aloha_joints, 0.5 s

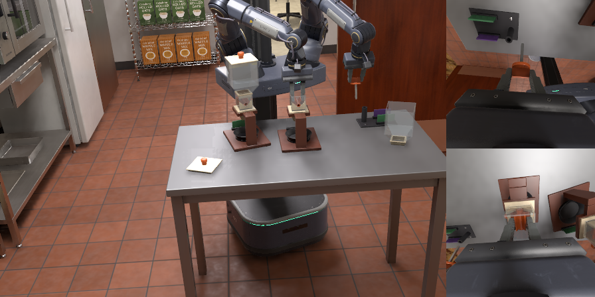R joints 5 45 30 87 -44 66 62, 516 -111 989, 0 1 -100, -33 -94 -1, 26. L joints -42 61 -61 80 21 83 -31, 465 174 997, -38 13 -91, -33 -94 0, 37. Torso joints 571. Base. Camera 2163 -929 1701, -86 26 -44, 33 94 -8
[-0.739, 1.072, -1.063, 1.400, 0.360, 1.455, -0.546, 0.34, 0.094, 0.794, 0.531, 1.524, -0.776, 1.158, 1.075, 0.24, 0.571, 0.000, 0.000, 0.000]

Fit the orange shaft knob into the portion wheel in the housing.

[-1.076, 0.910, -1.091, 1.835, 0.528, 0.965, -0.519, 0.25, 0.089, 0.772, 0.542, 1.510, -0.757, 1.191, 1.063, 0.23, 0.571, 0.000, 0.000, 0.000]
